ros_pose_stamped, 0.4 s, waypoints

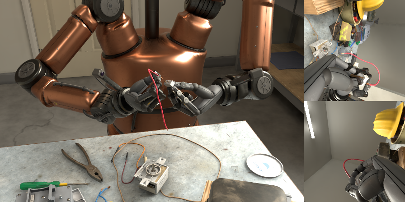R 532 -78 235, 10 69 72, 99 -8 -7, 0, tips 15 32 90, 16 43 91, 6 37 56, -8 35 50. L 539 -52 206, -7 -82 56, -53 51 68, 0, tips 12 -34 105, 20 -43 106, 5 -43 105, -8 -36 48. Camera 1094 -199 519, -85 15 -51, 18 98 0
right_pose: {position: {x: 0.5323, y: -0.0784, z: 0.2345}, orientation: {x: -0.296, y: -0.231, z: -0.672, w: 0.639}}
right_gripper: {position: 0.0000}
right_thumb: {thumb_x: 0.0148, thumb_y: 0.0324, thumb_z: 0.0898}
right_index: {index_x: 0.0160, index_y: 0.0433, index_z: 0.0911}
right_middle: {middle_x: 0.0058, middle_y: 0.0368, middle_z: 0.0563}
right_ring: {ring_x: -0.0084, ring_y: 0.0347, ring_z: 0.0502}
left_pose: {position: {x: 0.5389, y: -0.0520, z: 0.2062}, orientation: {x: 0.440, y: -0.160, z: 0.228, w: 0.854}}
left_gripper: {position: 0.0000}
left_thumb: {thumb_x: 0.0121, thumb_y: -0.0336, thumb_z: 0.1046}
left_index: {index_x: 0.0197, index_y: -0.0428, index_z: 0.1057}
left_middle: {middle_x: 0.0050, middle_y: -0.0429, middle_z: 0.1051}
left_ring: {ring_x: -0.0084, ring_y: -0.0358, ring_z: 0.0476}

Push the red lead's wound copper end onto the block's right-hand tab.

right_gripper: {position: 0.0001}
right_thumb: {thumb_x: 0.0156, thumb_y: 0.0352, thumb_z: 0.0885}
right_index: {index_x: 0.0164, index_y: 0.0414, index_z: 0.0901}
right_middle: {middle_x: 0.0057, middle_y: 0.0369, middle_z: 0.0559}
right_ring: {ring_x: -0.0084, ring_y: 0.0347, ring_z: 0.0503}
left_pose: {position: {x: 0.5379, y: -0.0553, z: 0.2088}, orientation: {x: 0.440, y: -0.160, z: 0.228, w: 0.854}}
left_thumb: {thumb_x: 0.0128, thumb_y: -0.0406, thumb_z: 0.1024}
left_index: {index_x: 0.0189, index_y: -0.0399, index_z: 0.1046}
left_middle: {middle_x: 0.0046, middle_y: -0.0397, middle_z: 0.1034}
left_ring: {ring_x: -0.0083, ring_y: -0.0358, ring_z: 0.0477}
